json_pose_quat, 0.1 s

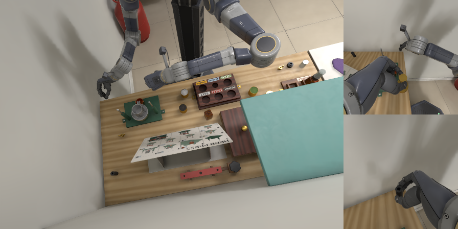R 531 -298 121, 69 -8 -72, -11 -99 0, 14, tips 15 30 124, 24 57 125, 7 60 125, -10 43 56, -22 42 51. L 394 -22 220, -44 -43 -78, -70 71 1, 11, tips 16 -28 124, 16 -62 126, 6 -44 63, -10 -43 56, -22 -42 51. Base. Camera 755 345 999, -24 -24 -94, -33 93 -16
{"right": {"position": [0.531, -0.298, 0.121], "rotation": [0.020, 0.925, -0.053, 0.376], "gripper": 0.014, "thumb": [0.015, 0.030, 0.124], "index": [0.024, 0.057, 0.125], "middle": [0.007, 0.060, 0.125], "ring": [-0.010, 0.043, 0.056], "little": [-0.022, 0.042, 0.051]}, "left": {"position": [0.394, -0.022, 0.220], "rotation": [0.304, 0.360, -0.873, 0.122], "gripper": 0.011, "thumb": [0.016, -0.028, 0.124], "index": [0.016, -0.062, 0.126], "middle": [0.006, -0.044, 0.063], "ring": [-0.010, -0.043, 0.056], "little": [-0.022, -0.042, 0.051]}, "base": [0.000, 0.000, 0.000]}

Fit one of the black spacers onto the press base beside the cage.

{"right": {"gripper": 0.000, "thumb": [0.016, 0.045, 0.120], "index": [0.023, 0.051, 0.123], "middle": [0.005, 0.051, 0.122], "ring": [-0.011, 0.043, 0.056]}, "left": {"position": [0.442, -0.037, 0.221], "rotation": [0.292, 0.427, -0.843, 0.149], "gripper": 0.000, "thumb": [0.018, -0.050, 0.117], "index": [0.019, -0.041, 0.117], "middle": [0.006, -0.045, 0.063], "ring": [-0.011, -0.043, 0.056], "little": [-0.022, -0.042, 0.050]}}
